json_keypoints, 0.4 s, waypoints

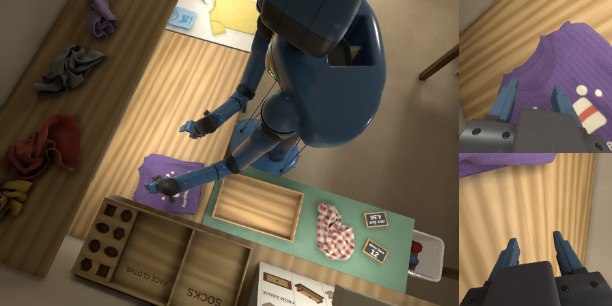R 465 99 170, 57 -14 -81, 78 -20 59, 56. L 626 360 153, 58 -20 -79, -75 -51 -42, 56. Base. Camera 249 551 1398, 0 -27 -96, -100 0 0
{"right": {"points": [396.5, 115.7, 267.2, 434.8, 106.1, 147.6, 494.9, 91.0, 192.5]}, "left": {"points": [557.0, 383.3, 247.7, 597.5, 340.4, 136.5, 654.7, 379.0, 168.5]}, "base": [0.0, 0.0, 0.000]}

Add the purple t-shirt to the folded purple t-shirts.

{"right": {"points": [396.2, 115.8, 267.1, 434.5, 106.2, 147.6, 494.5, 91.1, 192.5]}, "left": {"points": [577.1, 423.7, 243.5, 630.3, 375.7, 140.1, 668.1, 439.2, 157.9]}}
